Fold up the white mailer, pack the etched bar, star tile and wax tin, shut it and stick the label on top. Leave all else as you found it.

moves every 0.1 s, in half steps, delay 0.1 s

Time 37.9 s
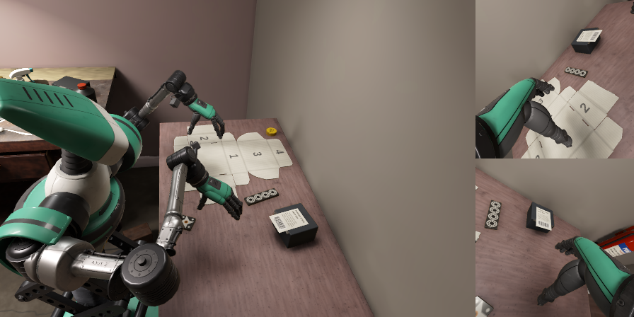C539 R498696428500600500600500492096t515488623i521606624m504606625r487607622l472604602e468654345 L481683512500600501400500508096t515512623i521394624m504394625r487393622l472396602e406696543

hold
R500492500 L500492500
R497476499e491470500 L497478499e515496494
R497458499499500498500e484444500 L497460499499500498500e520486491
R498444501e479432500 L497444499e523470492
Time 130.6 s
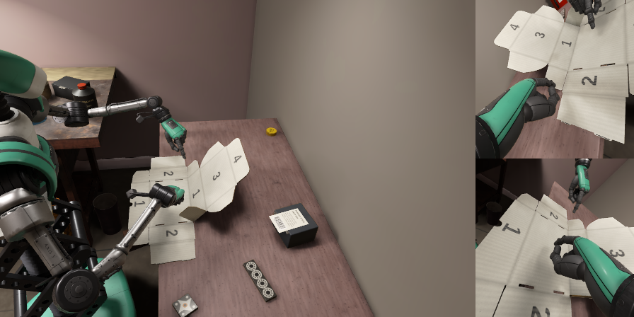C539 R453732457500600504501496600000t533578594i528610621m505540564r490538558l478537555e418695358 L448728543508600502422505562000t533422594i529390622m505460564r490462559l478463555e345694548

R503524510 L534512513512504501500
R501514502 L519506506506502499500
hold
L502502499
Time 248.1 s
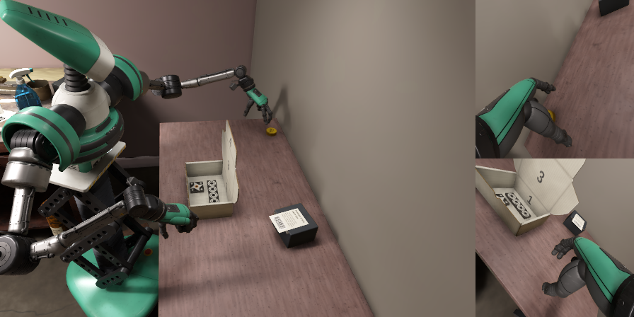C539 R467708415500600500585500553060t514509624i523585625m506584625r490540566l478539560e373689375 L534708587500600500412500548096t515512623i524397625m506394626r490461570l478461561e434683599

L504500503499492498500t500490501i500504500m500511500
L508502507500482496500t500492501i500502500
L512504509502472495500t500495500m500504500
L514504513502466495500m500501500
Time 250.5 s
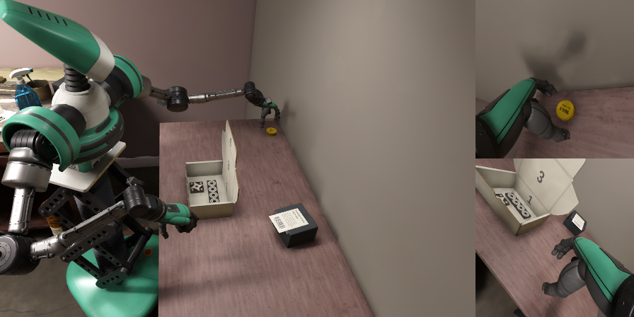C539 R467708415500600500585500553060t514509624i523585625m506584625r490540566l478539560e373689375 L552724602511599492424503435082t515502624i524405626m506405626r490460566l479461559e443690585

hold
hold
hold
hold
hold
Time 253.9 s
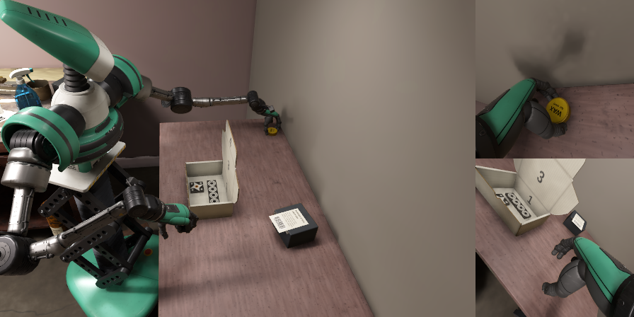C539 R467708415500600500585500553060t514509624i523585625m506584625r490540566l478539560e373689375 L556737605511599489424501435052t515488624i524422625m507421624r490460565l479461559e448688579

Lt501487499i499508499m499504500r500500497l501499497
Lm500504500
Li500509499r499500497l500500498
Lr499500497l500500498
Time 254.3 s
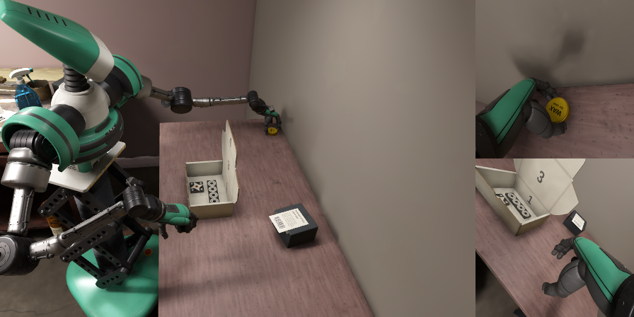C539 R467708415500600500585500553060t514509624i523585625m506584625r490540566l478539560e373689375 L556737605511599488424501435050t515487624i523422625m506421624r491460561l479460555e448688579

hold
Lr500499498l500499498
hold
hold
Lr500499499l500499499
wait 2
L498506501r500499499
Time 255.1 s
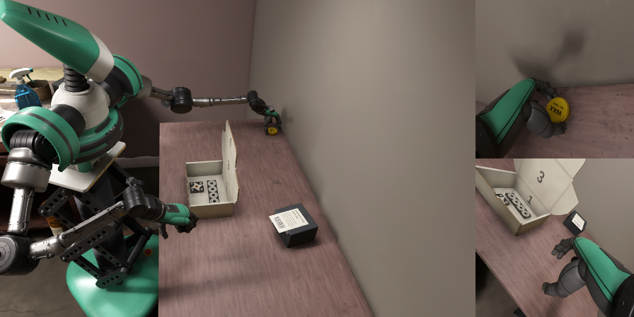C539 R467708415500600500585500553060t514509624i523585625m506584625r490540566l478539560e373689375 L556737605511599488424501435050t515487624i524422625m507421624r490459557l478458551e449688579

L498498501
L498484501
L498470501
L498466501
L499474498
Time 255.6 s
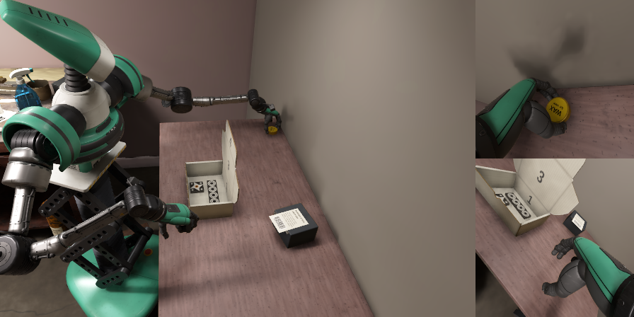C539 R467708415500600500585500553060t514509624i523585625m506584625r490540566l478539560e373689375 L556734605510599488424500435050t515487624i524422625m507421625r490458556l478458551e448688580

L499486498
hold
hold
hold
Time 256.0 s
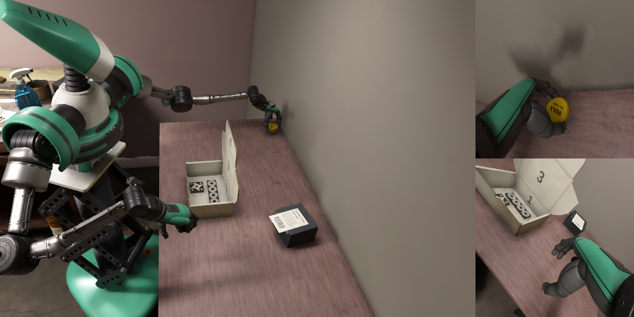C539 R467708415500600500585500553060t514509624i523585625m506584625r490540566l478539560e373689375 L556731605510599488424500435050t515487624i524422625m507421625r490458556l478458551e448688580

R495500482500506500500 L500480500
R488500461500512500500 L500460500
R481500435500518500500 L496438497502504499500
R476500422500522500500 L493430495502510499500t503488499i498509499r499499499
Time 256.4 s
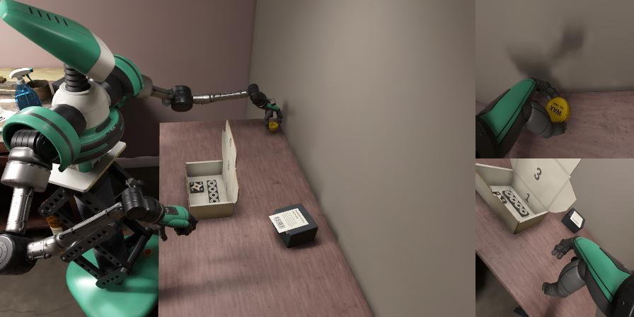C539 R466708412500600500587500549060t514509624i523585625m506584625r490540566l479539560e370688374 L556728605510599488424500435050t515487624i524422625m507421625r490458556l478458551e448687581

R480500434501520502500 L485442490503520496500e479496529
R486500458501514502500 L480464484504530495500
R494500481 L474484482506536494500
L476488481505538493500
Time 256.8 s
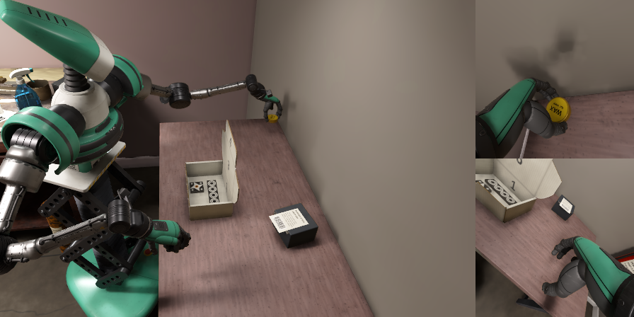C539 R462708399500600501593500538060t514509624i523585625m506584625r490540566l479539560e362684373 L554716602511599489416503445050t517487624i524422626m506422625r490457556l478458551e445686586

L475490479505540493500t500487499
L475490479506540494500
L473490480506538494500
L475490479505538493500
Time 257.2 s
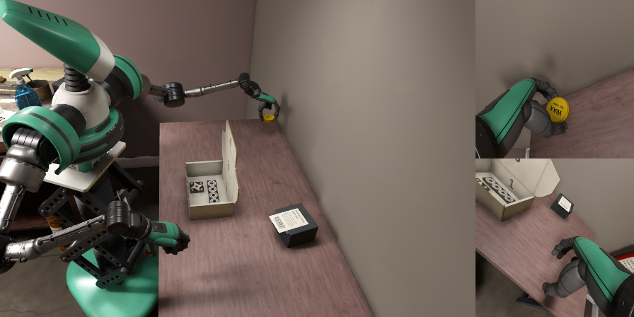C539 R462708398500600500593500537060t514509624i523585625m506584625r490540566l479539560e361684373 L549714598513599491405509470050t516487625i523422626m506422625r490457556l478458551e437689592

L475490479505540493500
L475490479505540493500
L473490480504538495500
L473490480504538495500
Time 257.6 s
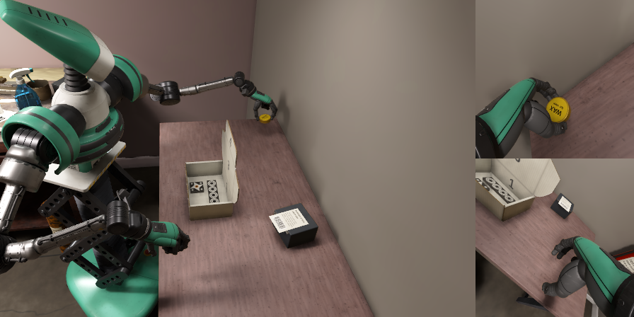C539 R462708398500600500593500537060t514509624i523585625m506584625r490540566l479539560e361684373 L544712594515598491401515498050t516487625i523422626m506422625r490457556l478458551e431689596

L475488479506540494500
L475490479505540493500
L476490481505538493500
L477490483506536494500
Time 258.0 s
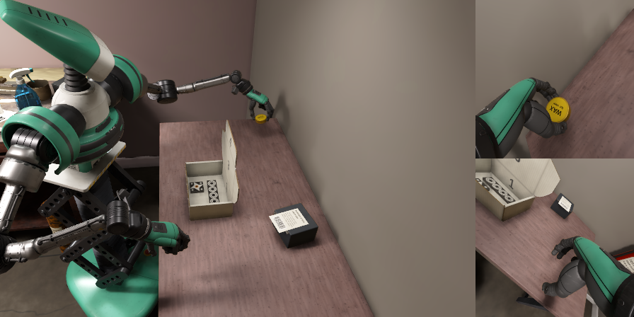C539 R462708398500600500593500537060t514509624i523585625m506584625r490540566l479539560e362684373 L539710590517598491405519526050t516487625i523422626m506422625r490457556l478458551e428689598

L482492487504528495500t500488499
L488494491503520496500
L493498495
hold
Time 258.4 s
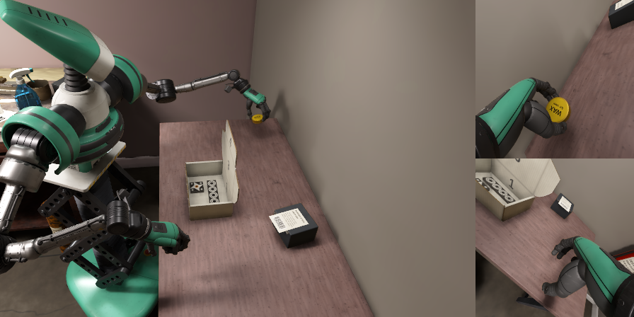C539 R462708398500600500593500537060t514509624i523585625m506584625r490540566l479539560e362684373 L535708587519598490414521546050t515487625i523422626m506422625r490457556l478458551e427689599

hold
hold
B499498504
B496492515
B492484531
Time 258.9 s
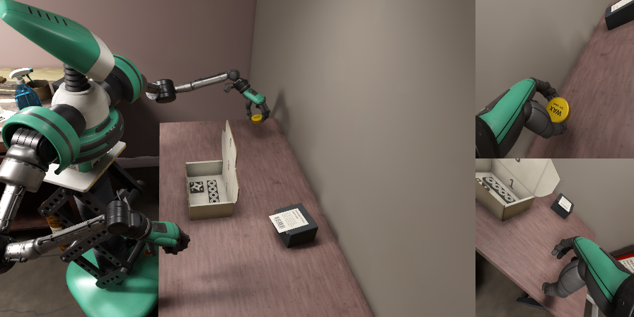C539 R462708398500600500593500537060t514509624i523585625m506584625r490540566l479539560e362684373 L535708587519598490414521547050t515487625i523422626m506422625r490457556l478458551e426689599

B488475547
B484468560
B482462569
L498496496 B482460574
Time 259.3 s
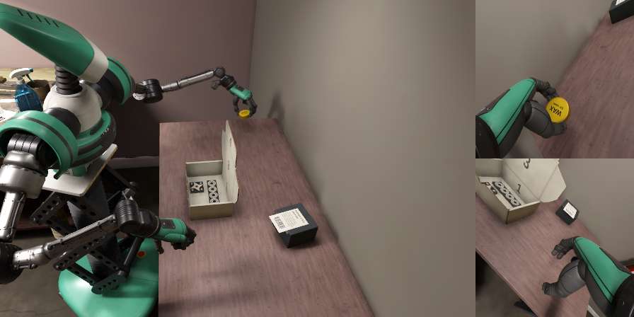C539 R467708402500600500588500548060t514509624i523585625m506584625r490540566l479539560e370684364 L516709598520598492409521536050t515487625i523422626m506422625r490457556l478458551e407689597

B483461573
B483464569
B485468560
B488475548
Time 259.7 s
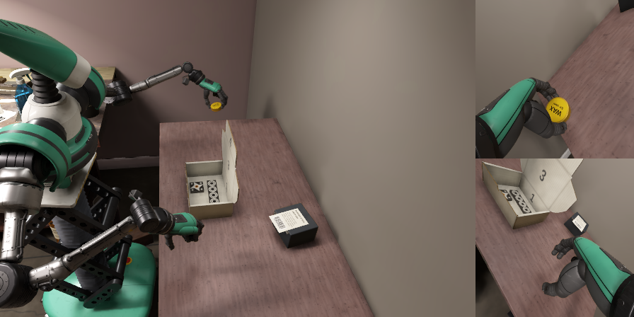C539 R473708408500600500576500565060t514509624i523585625m506584625r490540566l479539560e386684352 L482708609521598497404521517050t515487625i523422626m506422625r490457556l478458551e375689587

B492484532
B496493515
hold
hold
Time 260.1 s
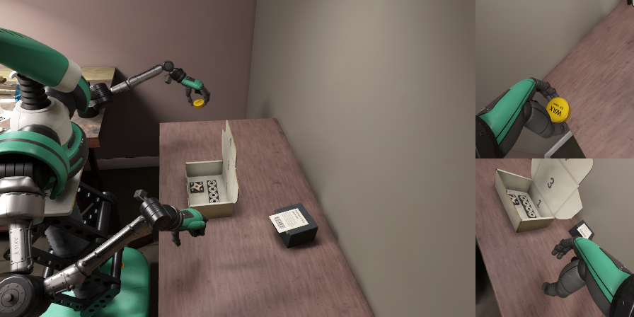C539 R476708411500600500569500572060t514509624i523585625m506584625r490540566l479539560e395684347 L464708613522598499403522507050t515487625i523422626m506422625r490457556l478458551e360689580

hold
hold
hold
L501498481500504500500
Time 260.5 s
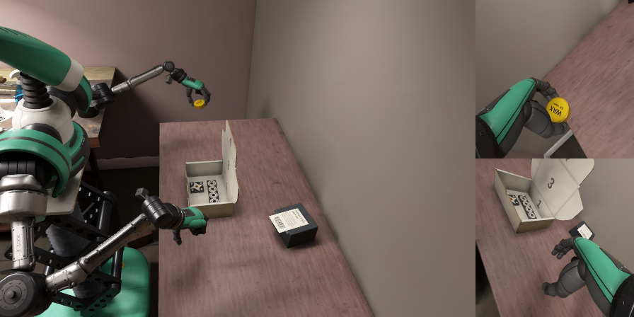C539 R476708412500600500569500572060t514509624i523585625m506584625r490540566l479539560e395684347 L464708614521598498403521507050t515487625i523422626m506422625r490457556l478458551e360689580

L502502462500510500500
L505504434500516500500
L506502410500522500500
L508502393500526500500
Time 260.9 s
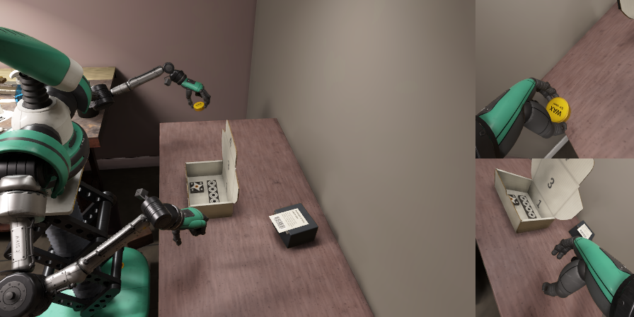C539 R476708412500600500569500572060t514509624i523585625m506584625r490540566l479539560e395684347 L465709606521598498403521513050t515487625i523422626m506422625r490457556l478458551e359691579

L508502389500528500500
L508502389498528501500
L508504389498528501500
L508504389497528499500
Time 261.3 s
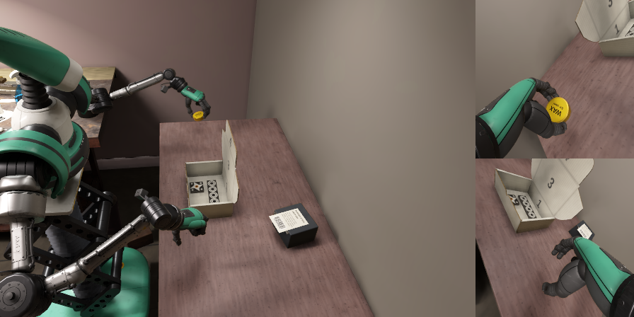C539 R476708412500600500569500572060t514509624i523585625m506584625r490540566l479539560e395684347 L467709584520598494407521531050t515487625i523422626m506422625r490457556l478458551e359694577

L508502389499528498500
L508500389500528500500
L508502389500528500500
L509502391498528501500
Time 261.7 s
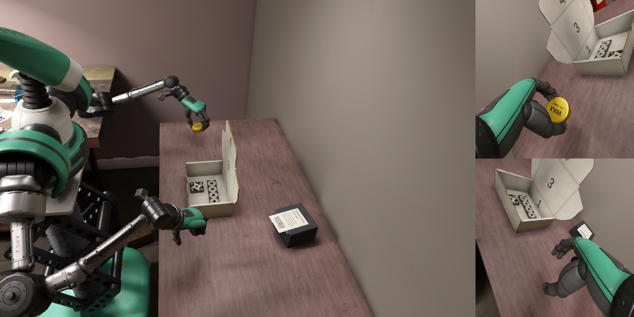C539 R476708412500600500569500572060t514509624i523585625m506584625r490540566l479539560e395684347 L469710561518598490415521548050t515487625i523422626m506422625r490457556l478458551e362697574

L511502390497528499500
L511502390499528498500
L511502390500528500500
L512500389500528500500
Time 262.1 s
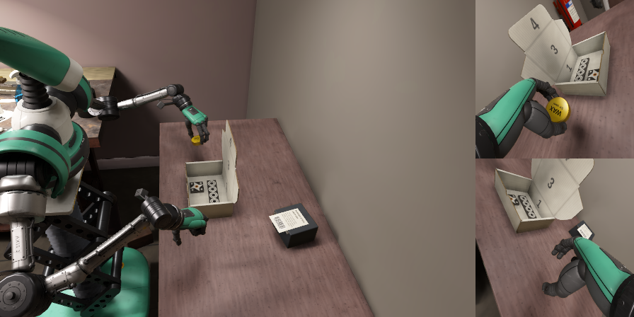C539 R476708412500600500569500572060t514509624i523585625m506584625r490540566l479539560e395684347 L471711539516598487426521564050t515487625i523422626m506422625r490457556l478458551e370699570

L513500390499526498500
L513500390499526498500
L513500390498528501500
L513500390500528500500
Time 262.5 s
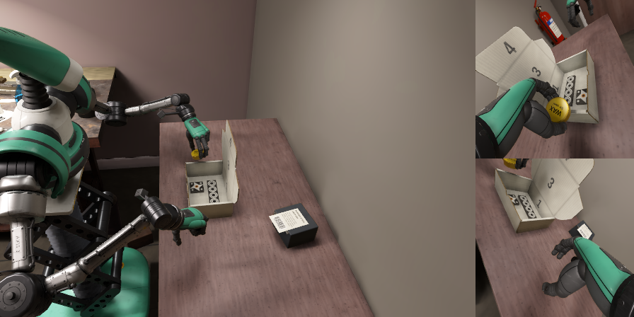C539 R476708412500600500569500572060t514509624i523585625m506584625r490540566l479539560e395684347 L473712516513598484440521577050t515487625i523422626m506422625r490457556l478458551e381702564

L513502390499528498500
L513500390499526498500
L514500392500526500500
L513508407502526504500
